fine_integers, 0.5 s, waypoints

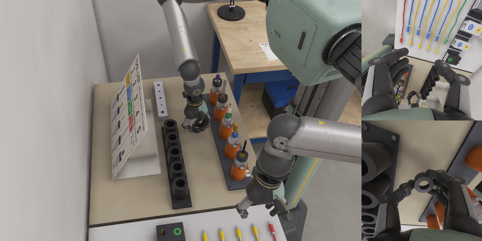R 383 -107 927, -8 -1 -100, -98 -18 8, 35, tips 0 -23 144, 23 17 145, 0 30 147, -23 18 145. L 417 384 1136, -1 0 -100, 100 0 -1, 56, tips 0 38 145, 23 -36 146, 0 -36 147, -23 -36 146. Base. Camera 760 699 1951, -24 -62 -74, -94 35 1
38311,-10717,92702,23753,-19733,-851,3474,0,-2270,14394,2303,1705,14453,0,2974,14691,-2303,1800,14477,41688,38398,113566,-22154,-22245,90,5583,0,3765,14523,2303,-3558,14611,0,-3588,14663,-2303,-3625,14625,0,0,0

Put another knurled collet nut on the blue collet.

35416,-4602,101969,27907,-12782,-647,1977,0,-469,13727,2303,1325,14286,0,843,14094,-2303,1233,14312,41667,38509,113531,-22156,-22249,93,5572,0,3753,14530,2303,-3613,14608,0,-3626,14665,-2303,-3670,14649,-2,2,4
